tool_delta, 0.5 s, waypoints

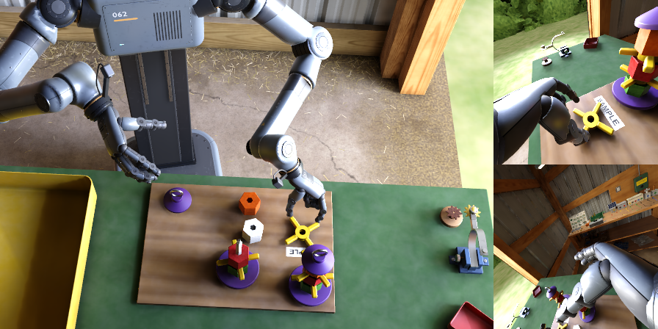R -152 1257 771, 89 45 -5, -9 7 -99, 96, tips 17 -13 122, 29 106 123, 6 107 125, -18 107 121. L 212 1666 824, -10 93 -36, -99 -8 8, 39, tips 17 -8 124, 27 -84 125, 6 -44 75, -13 -40 67. Camera 1750, 3 86 51, 100 -3 0

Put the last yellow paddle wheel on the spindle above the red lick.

R500500500500500500500 L501496533501500498496t500497500i500503500m500500500r500500500
